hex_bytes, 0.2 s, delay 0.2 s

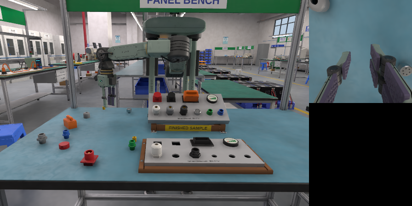R -238 261 974, 0 100 0, 51 0 86, 32. Base. Camera 336, 0 26 97, 100 -1 0

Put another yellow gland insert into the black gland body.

9E1938842800800800BBA800800800
